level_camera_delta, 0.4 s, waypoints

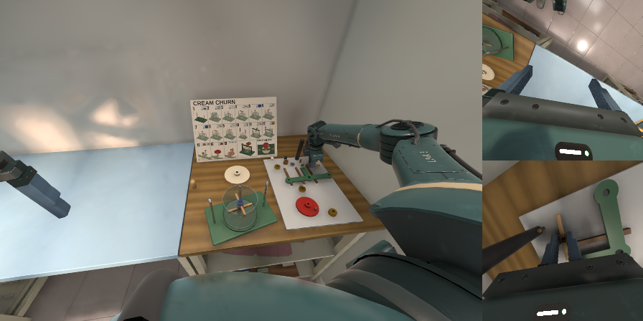R 346 529 587, 21 97 14, -1 14 -99, 17. L -323 209 108, 0 100 0, -91 0 -42, 110. Base. Camera 1410, 0 66 75, 100 0 0

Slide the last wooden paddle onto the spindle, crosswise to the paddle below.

R498474499500498500483 L500500500 B500500500
